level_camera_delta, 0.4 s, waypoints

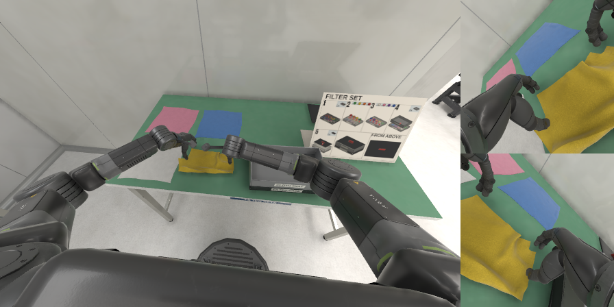R 0 595 445, 1 100 1, 1 -1 100, 54, tips 15 12 124, 24 82 125, 7 81 125, -10 40 66, -22 39 59. L -200 594 477, 0 100 0, -24 0 -97, 70, tips 15 -4 124, 24 -89 125, 6 -89 125, -10 -40 66, -22 -39 60. Base. Head 6 52. Camera 630, 0 79 61, 100 0 0

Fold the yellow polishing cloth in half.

R496506484498498501499t500500500i500500501m500500500r500500500l500500499 L502508492496496501499t500500500i500500500m500500500l500500500 E501500
